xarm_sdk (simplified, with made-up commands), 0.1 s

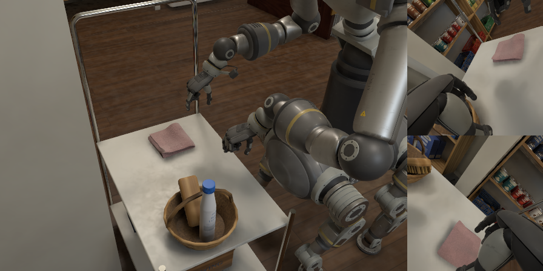R 423 -270 616, 0 0 -100, 100 0 0, 43, tips 12 1 104, 13 77 105, 6 36 62, -8 34 55, -18 33 50. L 420 -30 606, 0 0 -100, -82 57 0, 31, tips 13 -9 104, 13 -69 105, 5 -36 62, -9 -34 55, -18 -32 50. Camera 902 669 1366, -36 -68 -64, -89 46 2
right.set_servo_cartesian([422.9, -270.3, 616.2, -179.9, -0.2, 89.9])
right.set_gripper_position(452)
right.move_thumb(12.5, 1.0, 104.2)
right.move_index(12.9, 76.8, 105.4)
right.move_middle(5.5, 36.3, 62.0)
right.move_ring(-8.0, 33.8, 55.1)
right.move_little(-18.1, 32.6, 49.8)
left.set_servo_cartesian([419.9, -29.6, 605.9, -180.0, 0.1, -125.0])
left.set_gripper_position(323)
left.move_thumb(12.7, -9.4, 104.5)
left.move_index(12.8, -68.9, 105.1)
left.move_middle(5.1, -36.5, 62.0)
left.move_ring(-8.7, -33.6, 55.4)
left.move_little(-18.0, -32.5, 50.0)

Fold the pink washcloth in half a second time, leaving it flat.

finish()
